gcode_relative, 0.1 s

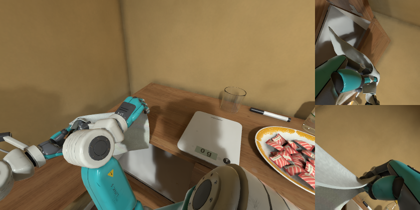R 294 -309 936, 6 -77 -64, 2 -64 77, 0, tips 9 31 80, 13 36 83, 2 36 82, -8 30 80, -18 32 72. L 402 -202 924, -6 -87 48, -10 48 87, 0, tips 10 -29 83, 14 -34 83, 3 -30 83, -8 -28 80, -18 -30 72. Head -60 33. Camera 106 -78 1144, 42 -73 -55, -87 -50 0

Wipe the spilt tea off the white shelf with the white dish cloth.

T1 G91 G1 X0.8 Y-6.6 Z12.7 A-1.2 B1.1 C2.4 S0.0
T2 G91 G1 X-1.0 Y-4.9 Z12.2 A-0.2 B0.9 C-0.7 S0.0
